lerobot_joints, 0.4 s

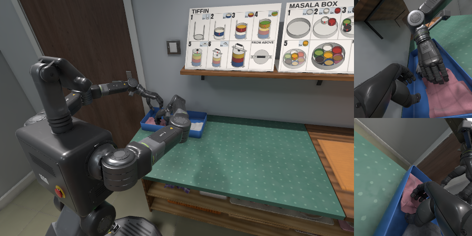R joints 84 4 -81 41 115 -65 -75, 601 55 805, 6 10 -99, -16 98 9, 46, tips 15 16 124, 21 78 125, 4 77 125, -12 78 121, -27 80 110. L joints 95 32 -97 54 -42 51 120, 665 139 877, 7 -24 -97, -43 87 -25, 36, tips 15 -21 125, 21 -72 125, 4 -72 125, -12 -72 122, -27 -74 110. Torso joints 217. Base. Camera -172 -583 1509, 69 47 -55, 52 -85 -7
{"right_j1.pos": 83.9, "right_j2.pos": 4.1, "right_j3.pos": -81.4, "right_j4.pos": 40.6, "right_j5.pos": 114.8, "right_j6.pos": -65.5, "right_j7.pos": -75.0, "right_grip.pos": 48, "right_thumb_x.pos": 14.6, "right_thumb_y.pos": 16.4, "right_thumb_z.pos": 124.1, "right_index_x.pos": 21.3, "right_index_y.pos": 77.5, "right_index_z.pos": 125.0, "right_middle_x.pos": 4.0, "right_middle_y.pos": 77.2, "right_middle_z.pos": 125.1, "right_ring_x.pos": -12.5, "right_ring_y.pos": 77.7, "right_ring_z.pos": 121.3, "right_little_x.pos": -27.4, "right_little_y.pos": 80.0, "right_little_z.pos": 109.6, "left_j1.pos": 94.5, "left_j2.pos": 31.5, "left_j3.pos": -96.6, "left_j4.pos": 53.8, "left_j5.pos": -42.1, "left_j6.pos": 50.6, "left_j7.pos": 119.6, "left_grip.pos": 37, "left_thumb_x.pos": 15.0, "left_thumb_y.pos": -21.2, "left_thumb_z.pos": 124.5, "left_index_x.pos": 20.8, "left_index_y.pos": -71.7, "left_index_z.pos": 125.2, "left_middle_x.pos": 3.9, "left_middle_y.pos": -72.1, "left_middle_z.pos": 125.1, "left_ring_x.pos": -12.2, "left_ring_y.pos": -72.2, "left_ring_z.pos": 122.0, "left_little_x.pos": -27.1, "left_little_y.pos": -74.1, "left_little_z.pos": 109.6, "t1.pos": 217.4, "forward.pos": 0.0, "left.pos": 0.0, "turn_left.pos": 0.0}

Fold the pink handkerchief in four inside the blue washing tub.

{"right_j1.pos": 84.4, "right_j2.pos": 3.8, "right_j3.pos": -84.3, "right_j4.pos": 39.8, "right_j5.pos": 117.6, "right_j6.pos": -64.3, "right_j7.pos": -76.2, "right_grip.pos": 48, "right_thumb_x.pos": 14.7, "right_thumb_y.pos": 16.1, "right_thumb_z.pos": 124.1, "right_index_x.pos": 21.3, "right_index_y.pos": 77.6, "right_index_z.pos": 125.0, "right_middle_x.pos": 4.0, "right_middle_y.pos": 76.8, "right_middle_z.pos": 125.1, "right_ring_x.pos": -12.4, "right_ring_y.pos": 78.3, "right_ring_z.pos": 121.3, "right_little_x.pos": -27.4, "right_little_y.pos": 80.1, "right_little_z.pos": 109.5, "left_j1.pos": 94.6, "left_j2.pos": 31.5, "left_j3.pos": -96.6, "left_j4.pos": 53.7, "left_j5.pos": -42.1, "left_j6.pos": 50.7, "left_j7.pos": 119.6, "left_grip.pos": 38, "left_thumb_x.pos": 15.5, "left_thumb_y.pos": -20.7, "left_thumb_z.pos": 124.3, "left_index_x.pos": 20.9, "left_index_y.pos": -72.0, "left_index_z.pos": 125.2, "left_middle_x.pos": 4.0, "left_middle_y.pos": -72.0, "left_middle_z.pos": 125.1, "left_ring_x.pos": -12.2, "left_ring_y.pos": -72.3, "left_ring_z.pos": 122.0, "left_little_x.pos": -27.0, "left_little_y.pos": -74.3, "left_little_z.pos": 109.6, "t1.pos": 216.7, "forward.pos": 0.1, "left.pos": 0.0, "turn_left.pos": 0.0}
